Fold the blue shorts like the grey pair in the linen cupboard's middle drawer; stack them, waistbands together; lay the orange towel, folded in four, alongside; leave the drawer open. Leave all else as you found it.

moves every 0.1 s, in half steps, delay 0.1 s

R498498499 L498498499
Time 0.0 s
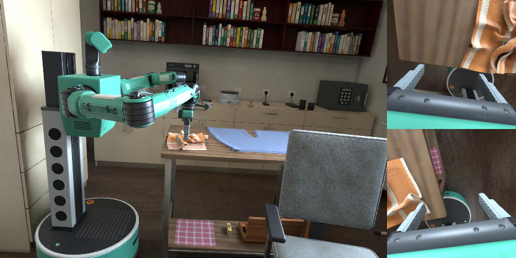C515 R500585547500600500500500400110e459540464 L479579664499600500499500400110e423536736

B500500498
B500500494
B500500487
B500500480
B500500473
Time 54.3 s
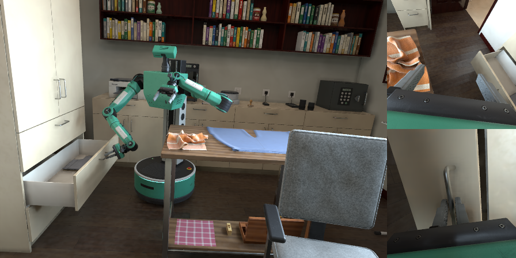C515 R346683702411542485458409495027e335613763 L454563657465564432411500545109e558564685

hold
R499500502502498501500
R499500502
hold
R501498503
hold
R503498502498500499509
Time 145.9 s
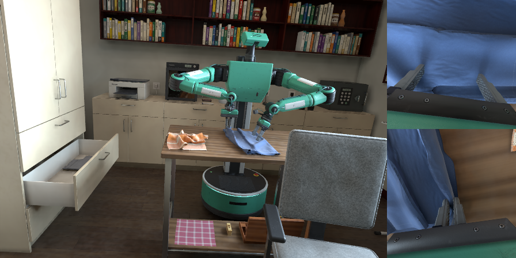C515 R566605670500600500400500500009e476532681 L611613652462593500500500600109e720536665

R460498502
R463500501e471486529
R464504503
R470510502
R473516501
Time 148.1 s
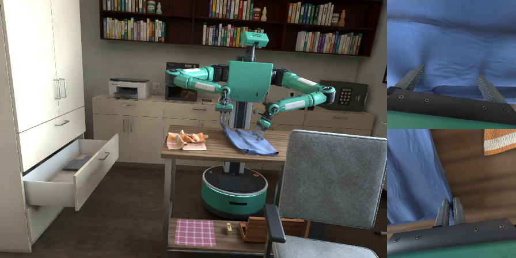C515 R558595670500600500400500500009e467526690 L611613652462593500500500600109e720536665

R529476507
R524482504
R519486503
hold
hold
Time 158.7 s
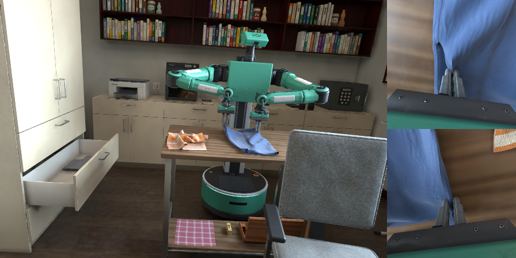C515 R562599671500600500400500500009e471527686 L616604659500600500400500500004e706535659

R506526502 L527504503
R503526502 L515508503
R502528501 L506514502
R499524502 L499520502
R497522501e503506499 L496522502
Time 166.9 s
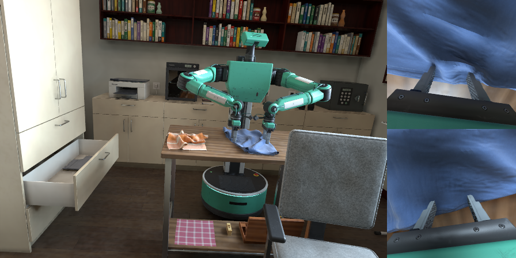C515 R573613636500600500500500400065e491529669 L624614635500600501501499600065e710532660

R499508502500500500497 L500506500497500501497
hold
R499508502500502500494 L502506501498500499494
hold
R499508502500500500494 L501506498498500499494
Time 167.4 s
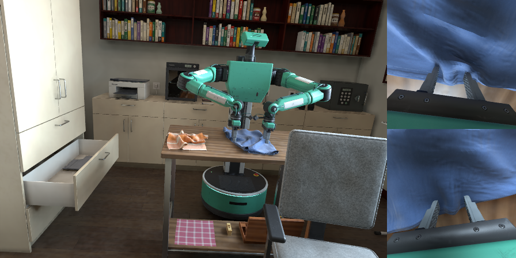C515 R573613636500600500499500400051e491529669 L624614636500600501501499600051e710532660

hold
R499508502499500502497 L501506498499498502497
hold
R499508502500500500494 L502506501498500499494
hold
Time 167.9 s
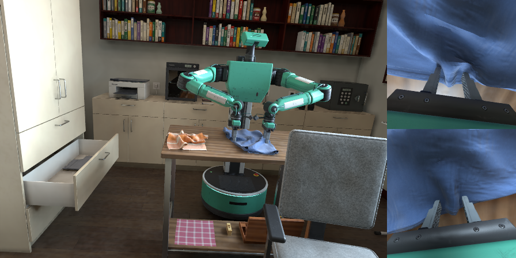C515 R573613636500600500499500400044e491529669 L624614635499600501500499600043e710532660

R497508501500500500497 L500506500498500499497
hold
R499508502500500500494 L503506499498500499494
hold
R499508502499500502494 L502506501500500500494
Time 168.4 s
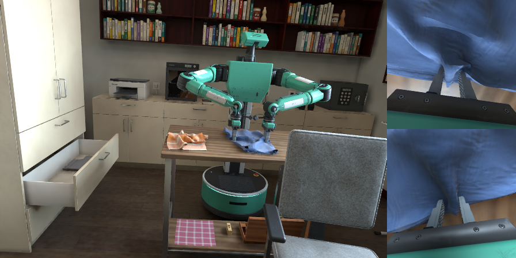C515 R573613636501600500499500400031e491529669 L624614636500600501501499600030e710532660

hold
R499508502500500500496 L501506498498500499497
hold
R499508502500500500494 L502506501498500499494
hold
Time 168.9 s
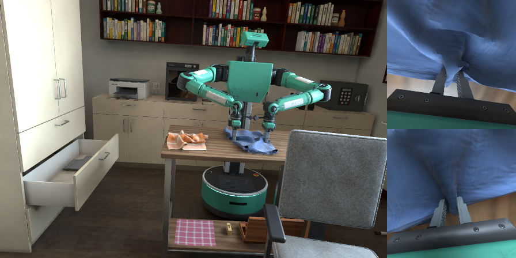C515 R573613636500600500499500400023e491529669 L624614635500600500501500600023e710532659

R499510502500500500497 L502506501500500500497
hold
R499510502500500500494 L502506501500500500494
hold
R499510502499500502495 L501506503500500500496
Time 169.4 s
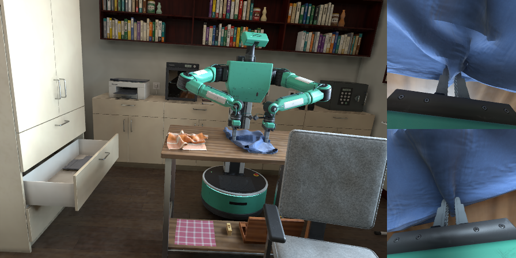C515 R574613636501600500499500400013e491529669 L624614635500600500501500600013e710532660

hold
hold
hold
R497510501500500500496 L502506501500500500497
hold
L501506503501500498497
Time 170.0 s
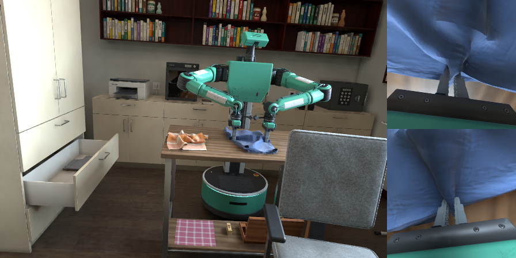C515 R574613635500600500499500400012e491529669 L624614635499600500501500600010e710532660

L501506503499500497497
L501506503498500499497
L501506503500500500500
L502508501500500500497
hold
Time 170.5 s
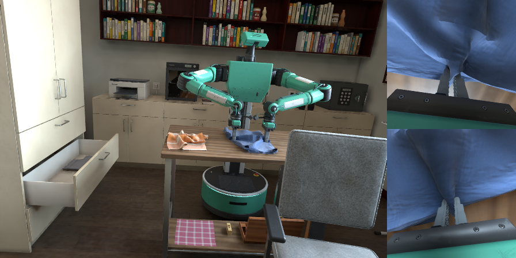C515 R574613635500600500499500400012e491529669 L624614635500600500501500600009e710532660

L501506503501500498500
hold
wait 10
R499498502 L501494503
R496484502 L501480503
R496466502500500500496 L503462502500500500497e506476499
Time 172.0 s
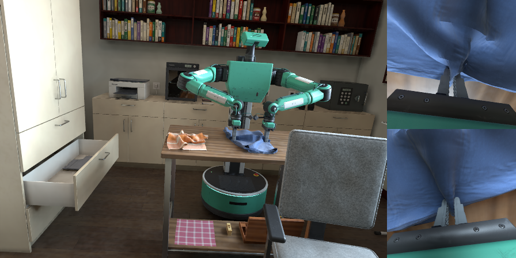C515 R574613635500600500499500400011e491529669 L624613635500600500501500600009e710532660

R498448503 L502448504e504470498
R499442504 L502442504e506470499
R499442504 L501444506e507470500
R499444504500500500497 L503442502
R499444504 L502444504
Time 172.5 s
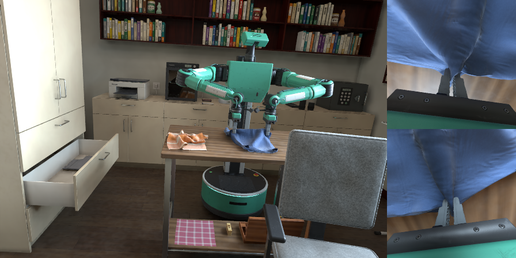C515 R573600636500600500499500400009e489523670 L625600636500600500500500600007e712524660

R501444503 L501444506
R501444503e498470499 L499444504
R499446504 L501444503
R499446504 L501446503
R499444504 L501444506
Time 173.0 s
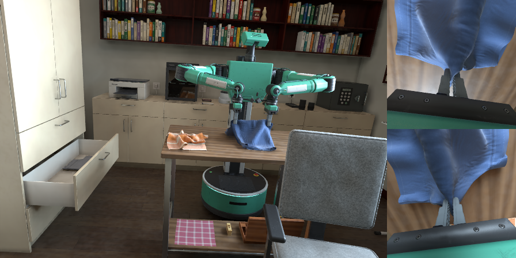C515 R573586636500600500499500400008e487515671 L625586636500600500500500600007e714517660

R501444506 L501444506
R501444506 L501444506e497472501
R501446506 L501446506e499470502
R501444506 L501444506e501472503
R501444506 L500444507e501474503
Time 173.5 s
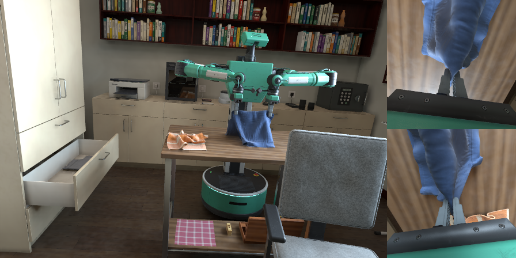C515 R573571637500600500499500400008e486508672 L625571637500600500500500600007e714509661

R500444507 L500444507e501476503
R500444507 L501444506e496472502
R500446507 L500444507
R500446507e506472502 L500444507
R499448504e505470503 L500450507
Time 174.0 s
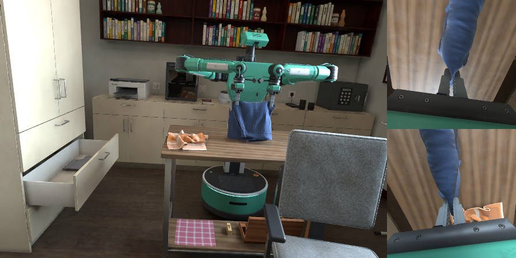C515 R573556638500600500499500400008e486501673 L625556638500600500500500600007e715501662

R501454506 L501454506
R501464506 L501464506
R499474504 L499474504
R501486503 L501486503
L501494503
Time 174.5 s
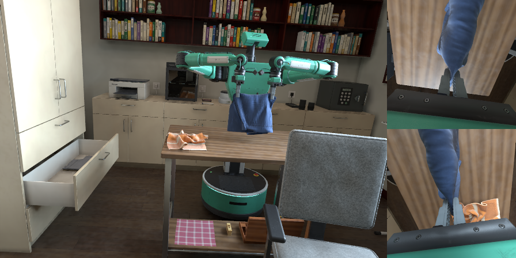C515 R573545639500600500499500400008e486496674 L625546639500600500500500600007e714496663

hold
hold
hold
R499498504
L499496502
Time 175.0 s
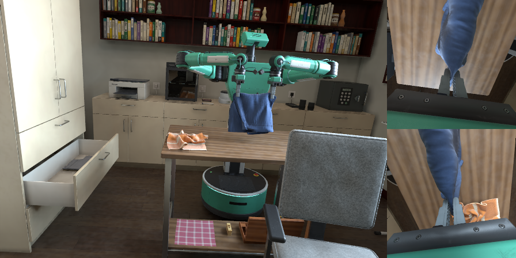C515 R573545639500600500499500400008e486495674 L625545639500600500500500600007e714496663

hold
hold
L501498503
hold
hold
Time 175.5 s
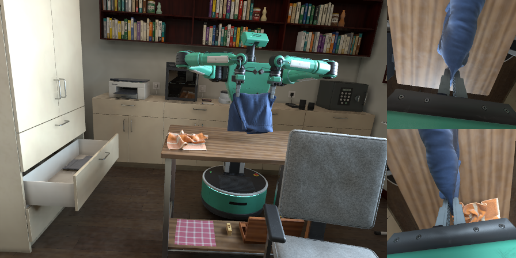C515 R573545639500600500499500400008e486496674 L625545639500600500500500600007e714496663

hold
hold
hold
hold
hold
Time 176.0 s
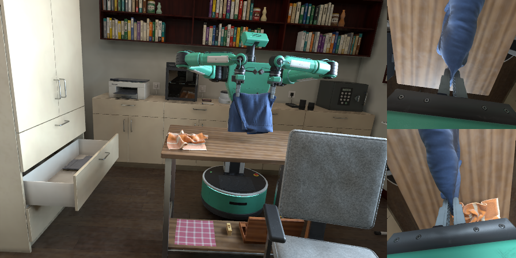C515 R573545639500600500499500400008e486496674 L625545639500600500500500600007e714496663

hold
hold
hold
hold
hold
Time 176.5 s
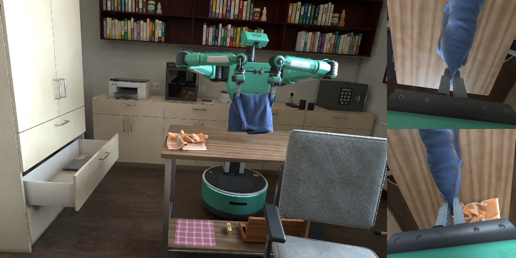C515 R573545639500600500499500400008e486496674 L625545639500600500500500600007e714496663

hold
hold
hold
hold
hold
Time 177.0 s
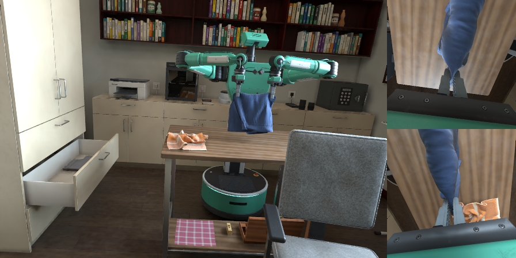C515 R573545639500600500499500400008e486496674 L625545639500600500500500600007e714496663

hold
hold
hold
hold
hold
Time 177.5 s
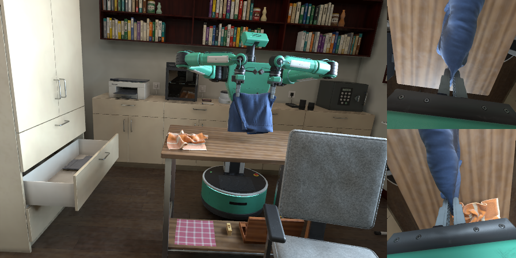C515 R573545639500600500499500400008e486496674 L625545639500600500500500600007e714496663

hold
hold
hold
hold
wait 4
R503492507494500501500 L504492505494500501500
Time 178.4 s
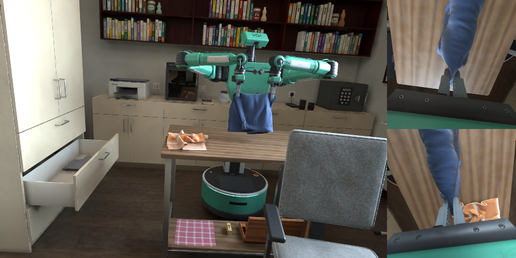C515 R573545639500600500499500400008e486496674 L625545639500600500500500600007e714496663

R508488510490500501500 L508488510490500501500
R512482515486500500500 L512482515486500500500
R515478517481500499500 L515478517481500499500
R515476517480500501500 L517476518480502501500
R515476517480500501500 L517476518480502501500
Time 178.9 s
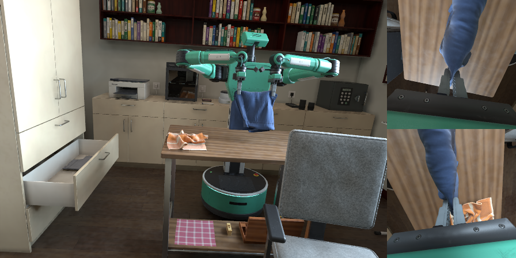C515 R575541642500599488499488401008e486493675 L627541641500599488500512599007e717493665

R515476517480500501500 L515476517480500501500
R515476517478500500500 L515474517480500501500
R515476517478500500500 L515474517481500499500
R515474517481500499500 L515474517479500498500
R513476516483500500500 L513478516481500499500e513480516
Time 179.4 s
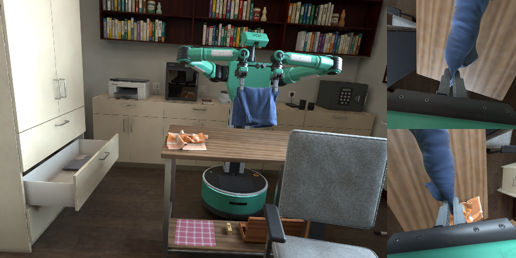C515 R579535646500595469499469405008e487488676 L631535646500595470501530595007e723489670

R512480515483500500500 L512480515483500500500
R509484511486500500500 L508484513487500501500
R506488509491500499500 L506488509490500501500
R504492505496500499500 L504492505
hold
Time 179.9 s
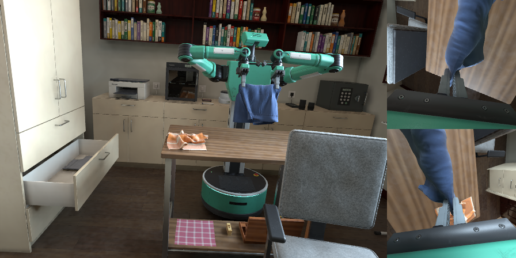C515 R582531649500591458499458409008e489484676 L634531648500591458501542591007e726485673

hold
hold
hold
B500499499
B498493495
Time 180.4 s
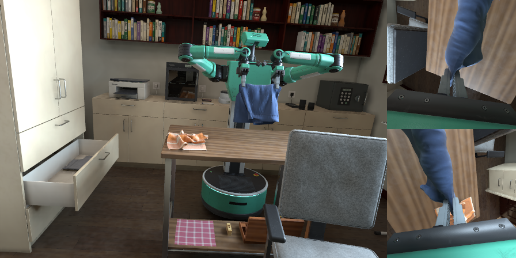C515 R582531649500591458499458409008e489484676 L634531648500591458501542591007e727485673

B496484489
R492498504 B494474482
B492466475
B490458469
B488451465
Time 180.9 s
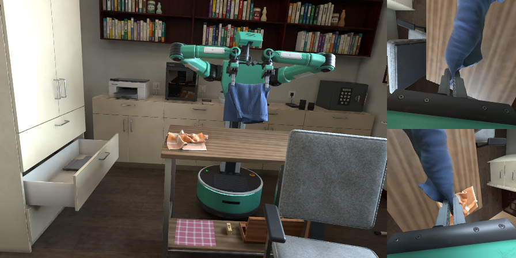C515 R562531654497591458494458410008e474484685 L614531650497591458506542591007e711485670

B486445460
B484441457
B483437454
B483434452
B482433450
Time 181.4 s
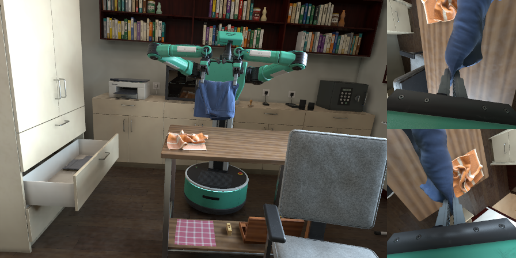C515 R513531673491591459479458412008e433484716 L564531661490591459521542588007e665485665

B482434451
B483436453
B484438455
B485442457
B486447461
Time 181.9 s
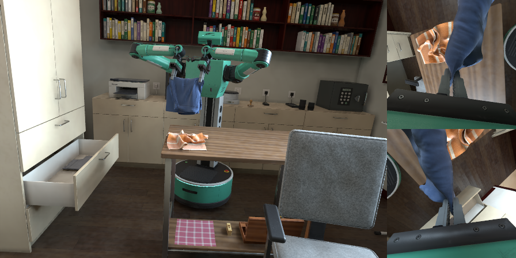C515 R463531703484591461464458417008e392484760 L511531682483591462536542583007e611485668

B488454466
B491461472
B493469478
B495479484
B497488491
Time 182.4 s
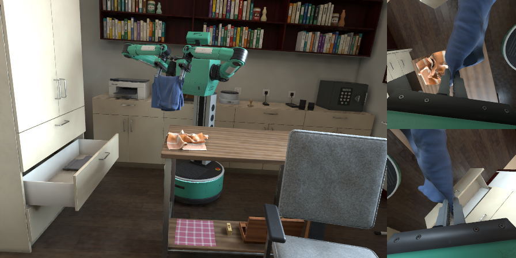C515 R435531725480591463455458421008e369484793 L480531699480591463545542579007e576485675

B500495495
L506498499 B506497492
B513495482
B520492470
B527488459
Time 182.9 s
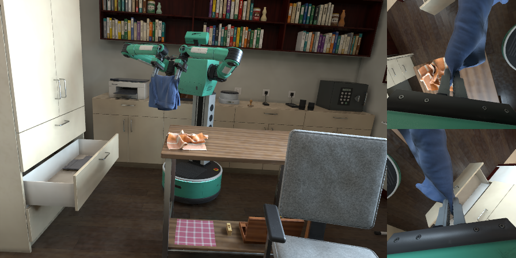C515 R427531728477591464451458424008e363484800 L471531700477591465549542577007e565485673

B534485449
B540482441
R501498503500500500497 B543479434
B546477429
B549476424
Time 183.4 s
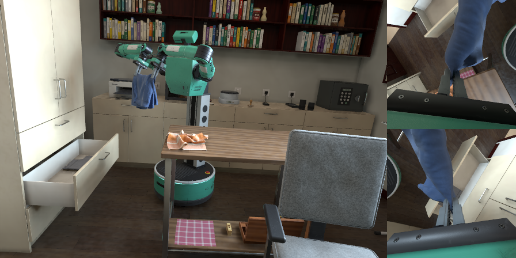C515 R390531737470591470436458436006e345484819 L427532700470591471564542565007e517485656

B551476422
R499498504 B551475422
B551475422
B548477426
B545478430
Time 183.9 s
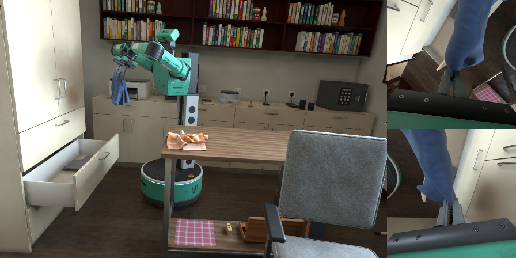C515 R345531763463591480420458457006e326484854 L370531717463591480580542543007e444485647

B541480437
B536483444
B531486452
B525489462
B518492473
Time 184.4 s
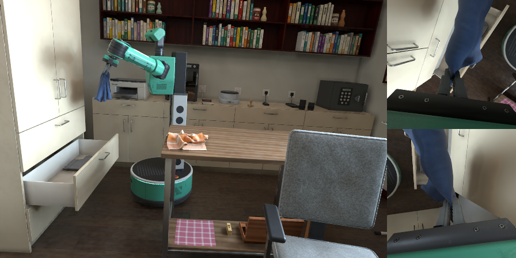C515 R319531789460591488413458475006e319484884 L333531739460591488587542525007e387485656

B510496485
hold
hold
hold
hold
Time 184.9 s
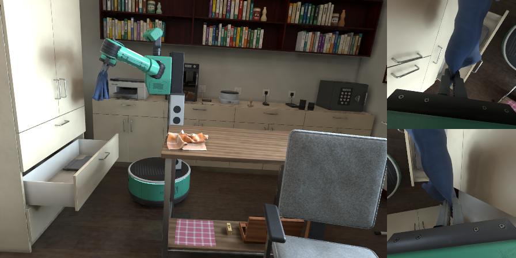C515 R315531794459591490412458478006e318484891 L328531743459591490588542522007e374485660

hold
hold
hold
hold
hold
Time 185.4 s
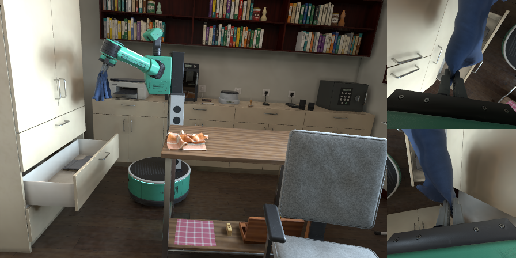C515 R315531794459591490412458478006e318484891 L327531743459591490588542522007e374485660

L502498501
hold
hold
hold
R502506501e498510499 L503504499e500510500
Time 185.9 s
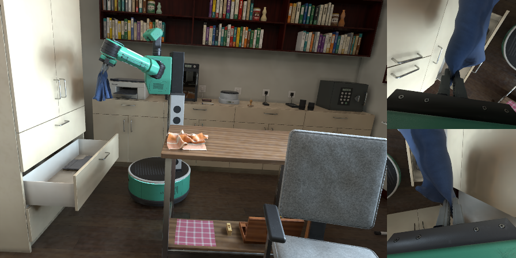C515 R315531794459591490412458478006e318484891 L327531743459591490588542522007e374485660

R502518501e498522499 L503518499e500522500
R502532501e498536499 L502532501e500536500
R502542501e498544499 L502542501e497544501
R503548499e498548499 L502548501e497548501
R503548499e498548499 L502546501e498548499
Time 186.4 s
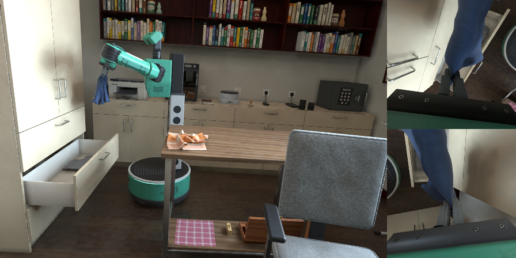C515 R315540794459591490412458478006e318490891 L327540743459591490588542522007e374492660

R503546502e498548499 L503544499e498548499
R503536502e500542500 L504536501e500542500
R502534501e500540500 L503534502e500540500
R503538499e498542499 L502536501e499542502
R502536501e498540499 L500536500e500540500
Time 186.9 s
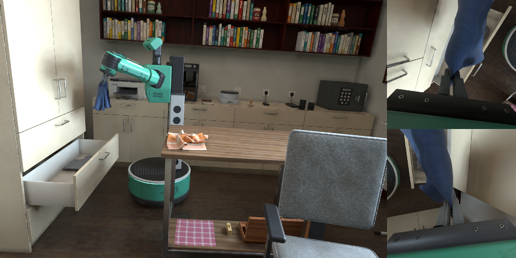C515 R315552794459591490412458478006e318502891 L327552743459591490588542522007e374504660

R502534501e500540500 L502534501e500540500
R502536501e500542500 L503536502e500542500
R503534499e500542500 L504534501e500542500
R503524499e501536498 L503524499e502534501
R502510501
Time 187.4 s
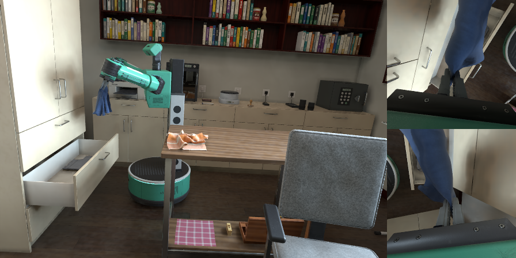C515 R315562794459591490412458478006e318513891 L327562743459591490588542522007e374515660

L502500501
hold
hold
hold
hold
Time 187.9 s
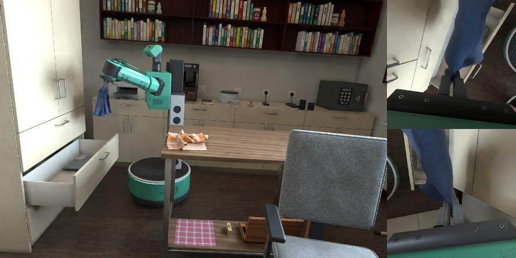C515 R315563794459591490412458478006e318515891 L327563743459591490588542522007e374516660

hold
hold
R501506491499502502500 L494506491499502502500
R498518482501506503500 L485518480501506503500
R495528472499508504500 L475528469499508504500
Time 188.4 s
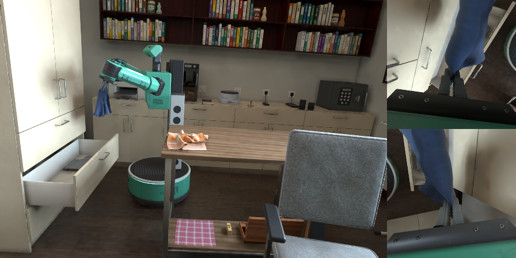C515 R314564793459590490412457479006e318515890 L326564742459591490588542521007e374517659

R492536466499510504500 L470534463499510504500
R492540466498510506500 L467540463498510506500
R492540468498512506500 L469540464500510507500
R493540471498512506500 L469540467500512507500
R492542473498510506500 L471542471498512506500
